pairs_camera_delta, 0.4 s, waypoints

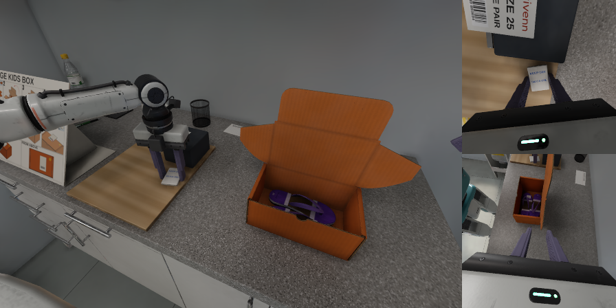R 399 -5 331, -51 51 69, 42 -55 72, 39. L -177 63 601, 0 79 62, 99 8 -11, 50. Base. Head 25 38. Camera 445, 0 -79 -62

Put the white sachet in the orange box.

R: position x=+1 y=+0 z=+0 rotation rx=+0.0 ry=+0.1 rz=+0.2 | L: position x=+0 y=-20 z=-15 rotation rx=-0.1 ry=-0.7 rz=-0.5 grip=-5 | base forward=+0 left=+0 turn_left=+0.0
